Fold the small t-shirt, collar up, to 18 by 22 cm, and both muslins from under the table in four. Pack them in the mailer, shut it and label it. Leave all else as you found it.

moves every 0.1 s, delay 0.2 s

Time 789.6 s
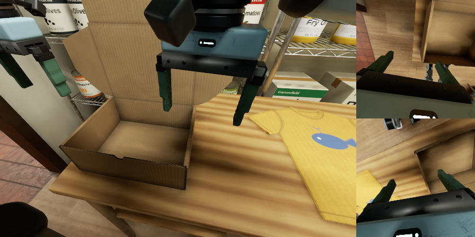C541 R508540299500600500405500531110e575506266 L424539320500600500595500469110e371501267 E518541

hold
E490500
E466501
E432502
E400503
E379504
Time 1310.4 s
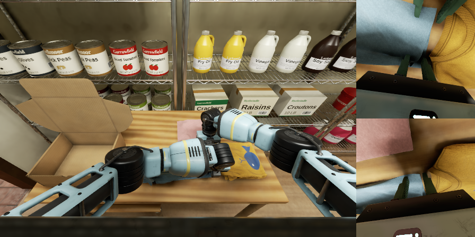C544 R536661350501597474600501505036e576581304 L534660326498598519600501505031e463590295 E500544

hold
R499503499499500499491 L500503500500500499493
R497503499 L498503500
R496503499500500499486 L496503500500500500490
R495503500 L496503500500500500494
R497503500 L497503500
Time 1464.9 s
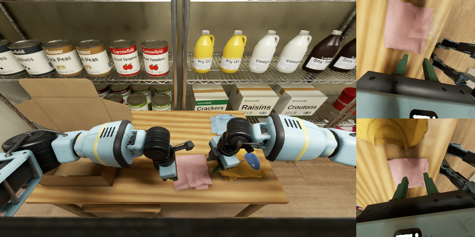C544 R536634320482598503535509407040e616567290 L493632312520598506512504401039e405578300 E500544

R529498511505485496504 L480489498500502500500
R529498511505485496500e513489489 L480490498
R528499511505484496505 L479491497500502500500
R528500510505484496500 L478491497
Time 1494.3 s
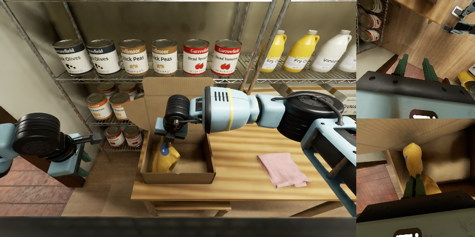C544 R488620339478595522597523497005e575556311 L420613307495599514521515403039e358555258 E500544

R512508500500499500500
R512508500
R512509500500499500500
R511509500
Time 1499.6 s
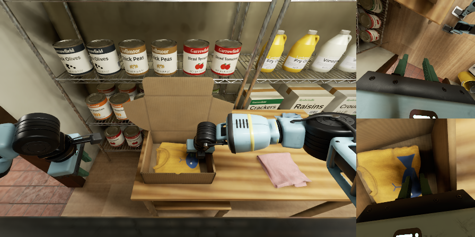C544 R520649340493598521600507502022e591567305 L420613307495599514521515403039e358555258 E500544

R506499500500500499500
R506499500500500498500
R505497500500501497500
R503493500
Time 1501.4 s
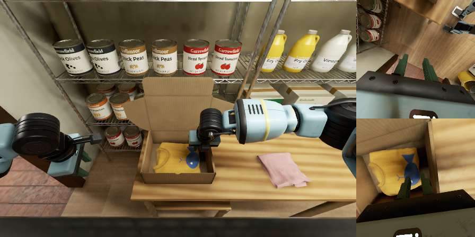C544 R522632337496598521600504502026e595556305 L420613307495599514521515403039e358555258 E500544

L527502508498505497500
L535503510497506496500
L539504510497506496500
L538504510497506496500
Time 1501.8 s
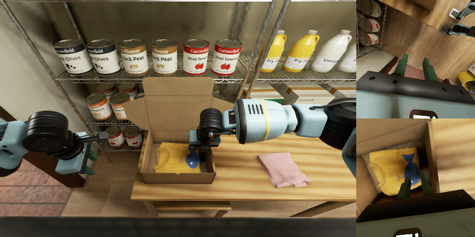C544 R522632337496598521600504502026e595556305 L429614309499599512516512402039e363558268 E500544

L538505508497505495500
L538505507497505495500e523506527
L538506507497505496500
L538506507498504497500
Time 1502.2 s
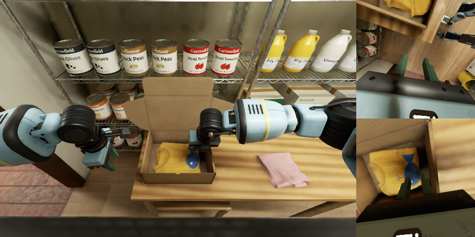C544 R522632337496598521600504502026e595556305 L445616313507600507509506401039e372562281 E500544

L538509506497503497500
L537509506497503497500
L530507504498503497500
L521505502499502498500
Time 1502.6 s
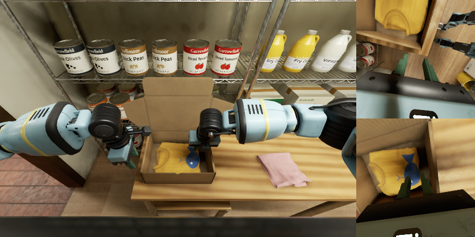C544 R522632337496598521600504502026e595556305 L462619317511599502503502400039e384566291 E500544

L511502501
hold
L500500500
hold
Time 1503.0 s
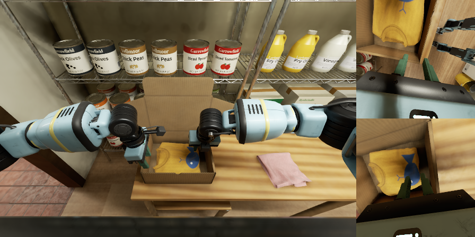C544 R522632337496598521600504502026e595556305 L469621317514599500501500400039e389568294 E500544

R500500500500501500500
R500500500499504500500
R500501501499507501500
R500502501499512502500
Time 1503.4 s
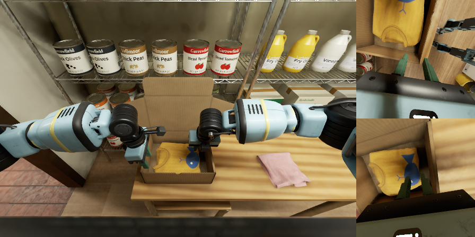C544 R522632337497598521600504499026e595557305 L469621318514599500501500400039e389568294 E500544

R500502501498516502500
R499503501497517502500
R499503501497517503503
R500504501498517503500
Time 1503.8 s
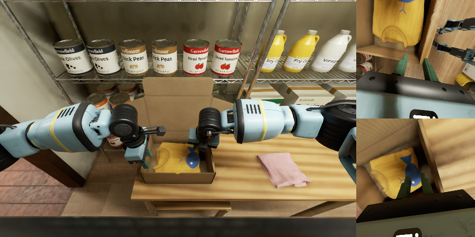C544 R521633338498598518597506478026e594559305 L469621317514599500501500400039e389568294 E500544

R500504501498517502500
R499504501498517502500e496502501
R499504501498518503500e497502501
R499505501498518503500
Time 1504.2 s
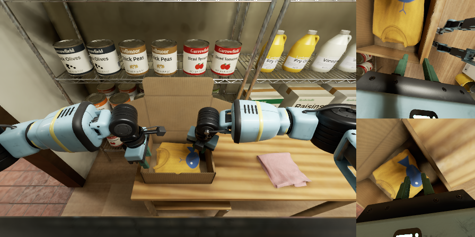C544 R521634338499599516588509454029e593561306 L469621318514599500501500400039e389568294 E500544

R499506501497517502500
R499505502497517502500
R499505502498517502500
R500505501498517502500
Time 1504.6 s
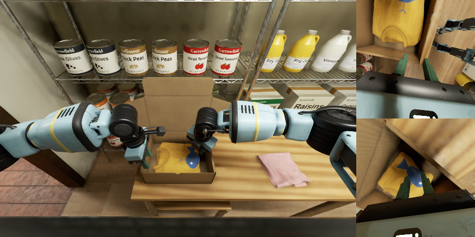C544 R521637339499599512573509432029e591563306 L469621317514599500501500400039e389568294 E500544

R499505501497517501500
R499506501497517501500
R498506502498517501500
R499507501498517501500
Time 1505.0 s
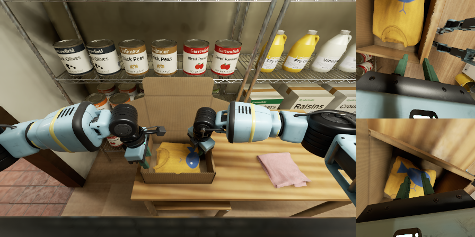C544 R520639339499600509553508416029e590566306 L469621317514599500501500400039e389568294 E500544

R499508501497518501500
R499509501497518501500
R499510501498516501500
R499514500499511500500
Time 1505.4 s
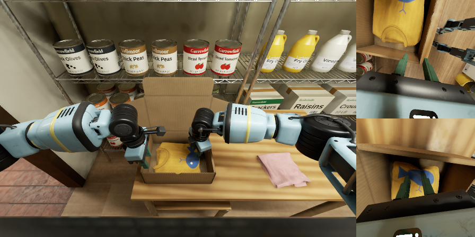C544 R520642340500600505529505404029e588569305 L469621317514599500501500400039e389568294 E500544

R500516500499506500500
R500516500
R500513500e498503500
R500507500
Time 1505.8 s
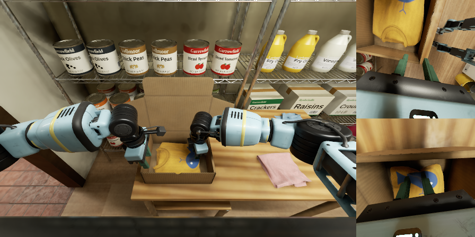C544 R520649340500600503518503402029e586573305 L469621317514599500501500400039e389568294 E500544

R500502500
hold
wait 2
R500502500
R500504500
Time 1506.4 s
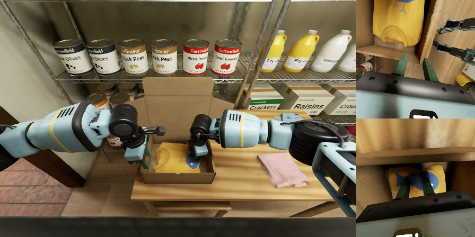C544 R520650340500600503518503402029e586573305 L469620317514599500501500400039e389568294 E500544

R501506500
R500506500
R500506500
R500506500
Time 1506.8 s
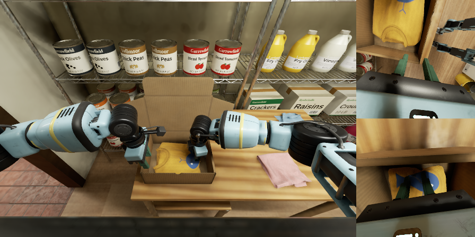C544 R520652340500600503518503402029e585574305 L469620317514599500501500400039e389568294 E500544

R501506500
R500506500
R500505500
R500505500
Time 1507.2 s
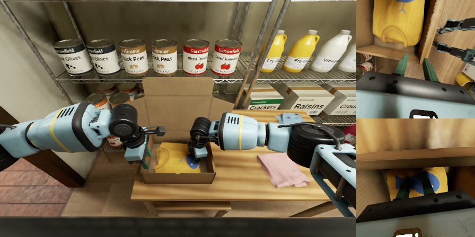C544 R520655340500600503518503402029e585575304 L469620317514599500501500400039e389568294 E500544

R500506500
R500507500
R501506500
R501506500
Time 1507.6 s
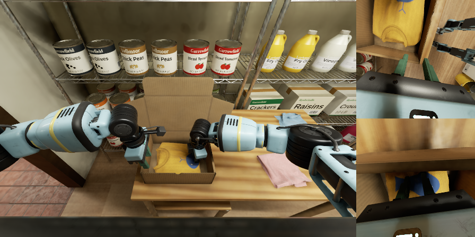C544 R520657340500600503518503402029e584577304 L469620317514599500501500400039e389568294 E500544

R501506500
hold
R500499500
hold
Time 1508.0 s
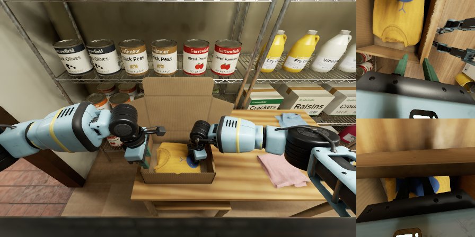C544 R520658340500600503518503402029e584577304 L469620317514599500501500400039e389568294 E500544

R501501500
hold
hold
hold
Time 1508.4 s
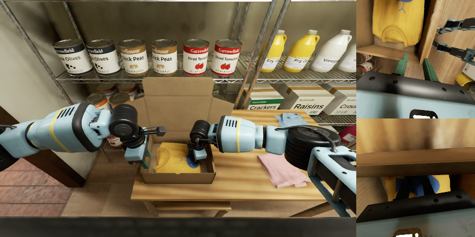C544 R520658340500600503518503402029e584577304 L469620317514599500501500400039e389568294 E500544

R501499500
R501497499501500500513
R501497499
R501499499500500500518
R500499499
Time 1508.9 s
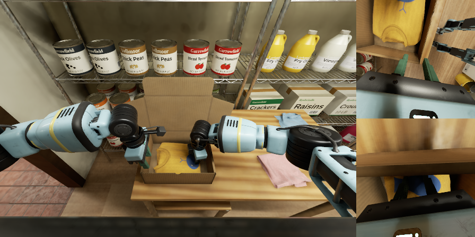C544 R520657339500600504518504402042e585577304 L469620317514599500501500400039e389568294 E500544

R500500498500500500513
R500500498
R500500498500500500513
hold
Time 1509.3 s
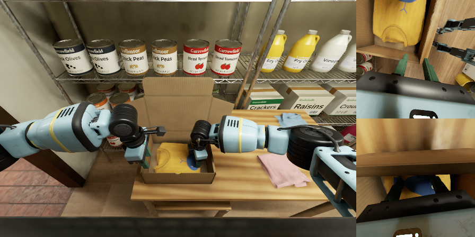C544 R520657339500600504518504402067e585577304 L469620317514599500501500400039e389568294 E500544

R500500498500500500513
R500500498
R500500498500500500513
R500500498
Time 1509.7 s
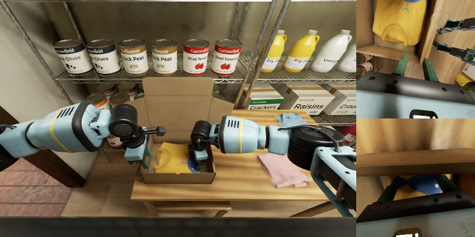C544 R520657338500600504518504402093e586577304 L469620317514599500501500400039e389568294 E500544

hold
R500500499
hold
hold
hold
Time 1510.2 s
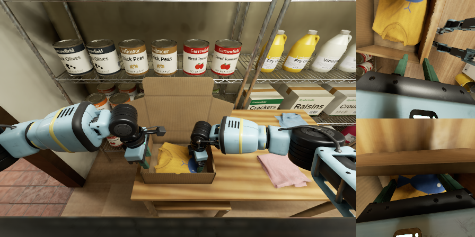C544 R520657338500600504518504402105e586577303 L469620317514599500501500400039e389568294 E500544

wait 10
R500502500
R500504500500500500497
R500504502
R500502505
R500500506
R500500506
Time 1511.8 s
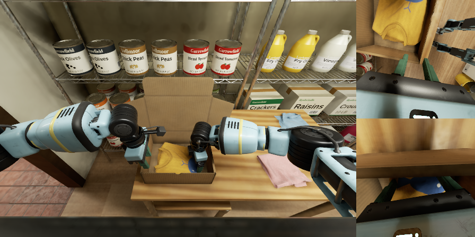C544 R520658338500600504518504402102e585577304 L469620317514599500501500400039e389568294 E500544

R500500507
R500500507
R500500506
R500500506500500500497
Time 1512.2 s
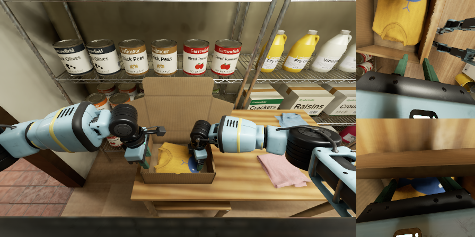C544 R520658341500600504518504402102e584577304 L469620317514599500501500400039e389568294 E500544

R500500506500500500509
R500500506
R500500506
R500500506
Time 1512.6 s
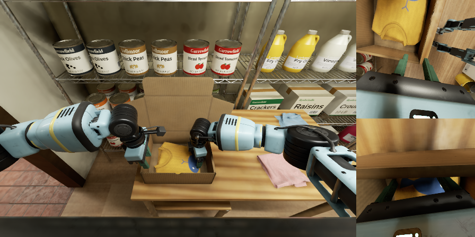C544 R520658343500600504518504402101e583577304 L469620317514599500501500400039e389568294 E500544

R499500504
hold
hold
hold
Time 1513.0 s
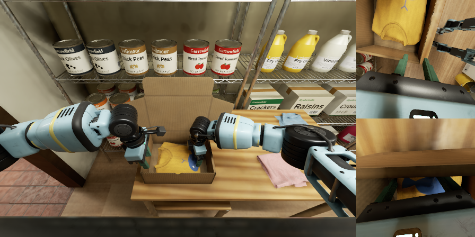C544 R520658345500600504518504402101e582577305 L469620317514599500501500400039e389568294 E500544

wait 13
R500495500
R500489500
R500482499
R500478497500500500490
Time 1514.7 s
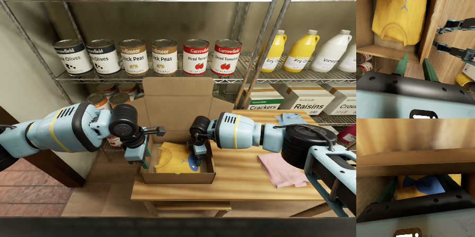C544 R520656345500600504518504402101e583576305 L469620317514599500501500400039e389568294 E500544

R501476496500501501487
R502476494499502502474
R502477492500502503500
R504478490500502503489
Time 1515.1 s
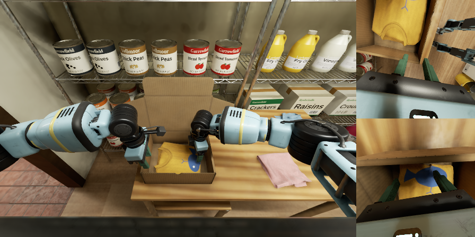C544 R521646344498600504517504402075e587572305 L469620317514599500501500400039e389568294 E500544

R504478490499502503500
R504477491499502504490
R505478491500502504500e516488496
R505478490500502503491
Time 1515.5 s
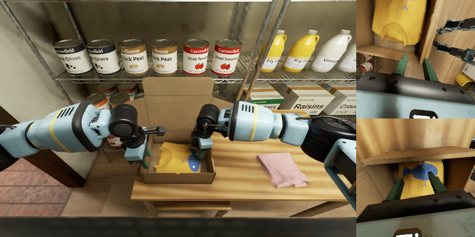C544 R522636340493600504514505401054e594568303 L469620317514599500501500400039e389568294 E500544

R505478490499502503500
R506479491499502504495
R505483493
R504488495500501502500
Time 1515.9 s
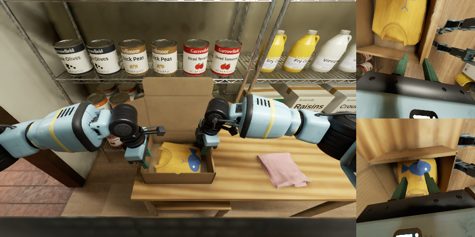C544 R525627336488599504510505401040e601563301 L469621317514599500501500400039e389568294 E500544

R502494497
hold
hold
hold
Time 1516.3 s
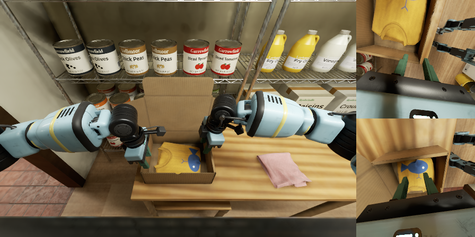C544 R526623334487599504509505401040e603562300 L469621317514599500501500400039e389568294 E500544

L504501505500500501505
L508502511500500501517
L512505517500500502500
L514507520500500502512
L515509521500500502500
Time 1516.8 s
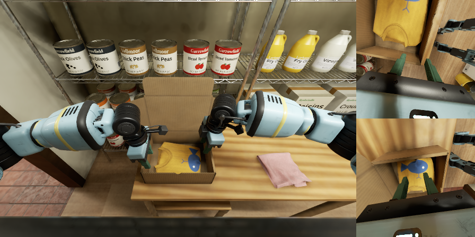C544 R526623334487599504509505401040e603562300 L471621320513599500501500400056e393568297 E500544

L514510520501500502513
L512512518501500503500
L511514517500500503510
L510515516
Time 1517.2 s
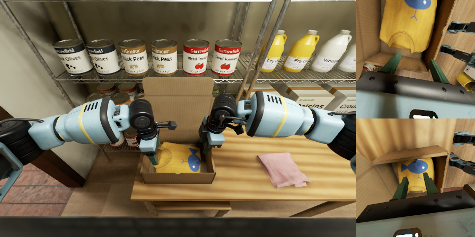C544 R526623334487599504509505401040e603562300 L478625329509600500501500400081e402570301 E500544

L509516514499500502509
L508519513499500503500
L508522513499500503508
L506524511498500502500
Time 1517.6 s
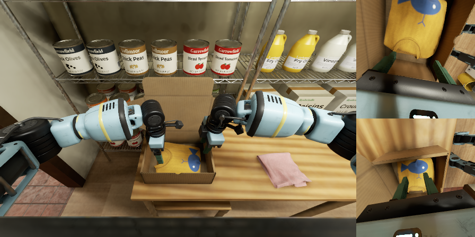C544 R526623334487599504509505401040e603562300 L482632336505600498501498400100e411573304 E500544

L505524508498500502500
L503525504
L501525502500500501500
L500521501
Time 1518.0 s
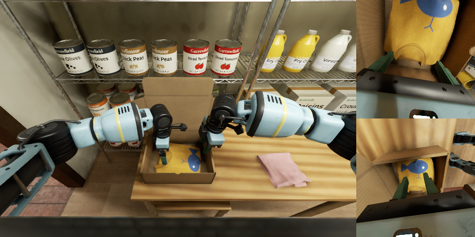C544 R526623334487599504509505401040e603562300 L484642340502600495501495400108e418577304 E500544

L499515500e502503499
L500507500
hold
L500500500
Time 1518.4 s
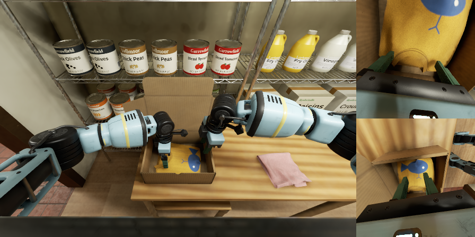C544 R526623334487599504509505401040e603562300 L484650340501600496501496400108e419579304 E500544

hold
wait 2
L500501500
L500504500
L500506500
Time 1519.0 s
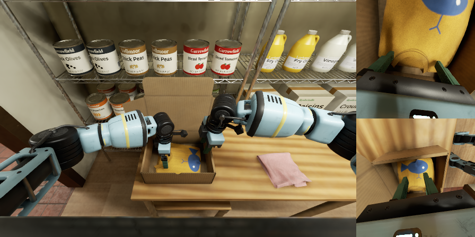C544 R526623334487599504509505401040e603562300 L484651340501600496501496400108e419579304 E500544

L500506500
L501505500
L501506500
L500506500
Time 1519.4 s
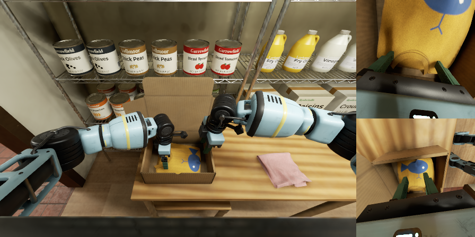C544 R526623334487599504509505401040e603562300 L484653340501600496501496400108e420581303 E500544

L499506500
L500505500
L500506500
L500506500
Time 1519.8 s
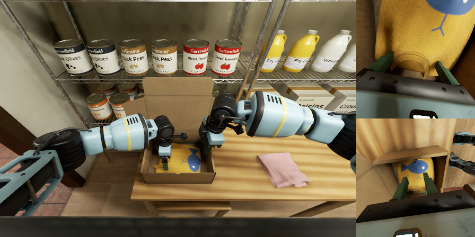C544 R526623334487599504509505401040e603562300 L484655340501600496501496400108e420582303 E500544

L500506500
L500506500
L500505500
L500500500
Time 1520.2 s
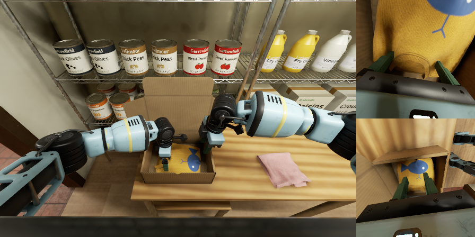C544 R526623334487599504509505401040e603562300 L484658340501600496501496400108e421583303 E500544

hold
hold
hold
hold
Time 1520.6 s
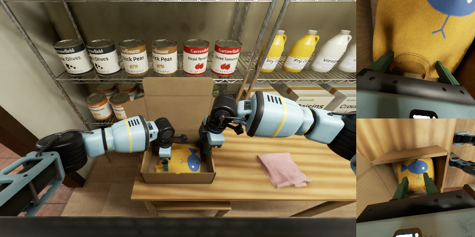C544 R526623334487599504509505401040e603562300 L484658340501600496501496400108e421583303 E500544

hold
L500501500500500500493
hold
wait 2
L499500499500500500493
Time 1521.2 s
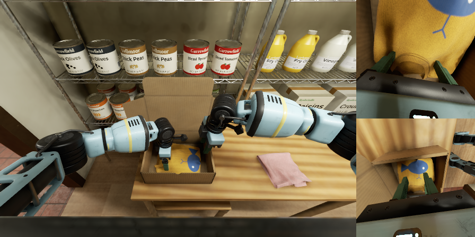C544 R526623334487599504509505401040e603562300 L484658340501600496501496400101e421583303 E500544

hold
L500500500
L500500501499500500493
hold
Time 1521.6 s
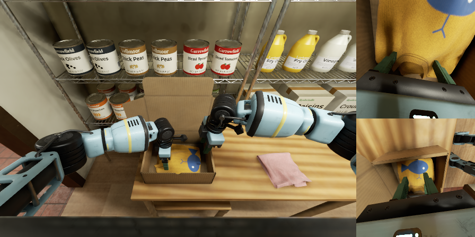C544 R526623334487599504509505401040e603562300 L484658340502600496501496400094e421583303 E500544

L500501500500500500500
L500501500500500500494
hold
L500500500500500500497
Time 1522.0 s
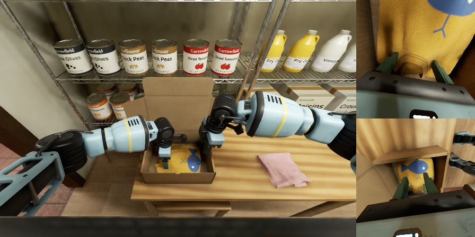C544 R526623334487599504509505401040e603562300 L484658340502600496501496400082e421583303 E500544

hold
hold
L500500500500500500495
hold
